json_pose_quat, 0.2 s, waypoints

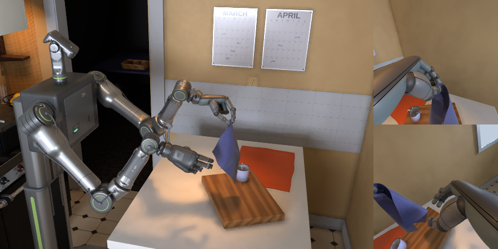R 780 -129 1232, 53 68 -50, 79 -62 1, 40, tips 18 26 148, 28 85 149, 7 84 149, -12 48 79, -26 46 71. L 858 0 1368, 58 -27 -77, -73 -60 -34, 0, tips 18 -48 147, 27 -66 148, 7 -65 148, -12 -51 67, -26 -50 60. Camera 1033 -1508 1992, -22 89 -39, 97 24 1
{"right": {"position": [0.780, -0.129, 1.232], "rotation": [0.216, -0.779, -0.381, -0.449], "gripper": 0.040, "thumb": [0.018, 0.026, 0.148], "index": [0.028, 0.085, 0.149], "middle": [0.007, 0.084, 0.149], "ring": [-0.012, 0.048, 0.079], "little": [-0.026, 0.046, 0.071]}, "left": {"position": [0.858, 0.000, 1.368], "rotation": [0.022, -0.828, 0.447, -0.339], "gripper": 0.000, "thumb": [0.018, -0.048, 0.147], "index": [0.027, -0.066, 0.148], "middle": [0.007, -0.065, 0.148], "ring": [-0.012, -0.051, 0.067], "little": [-0.026, -0.050, 0.060]}}

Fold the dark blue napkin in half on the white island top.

{"right": {"rotation": [0.215, -0.779, -0.382, -0.449], "little": [-0.025, 0.047, 0.072]}, "left": {"position": [0.858, 0.001, 1.368], "thumb": [0.019, -0.060, 0.143], "index": [0.027, -0.062, 0.146], "middle": [0.007, -0.060, 0.146], "little": [-0.025, -0.049, 0.061]}}
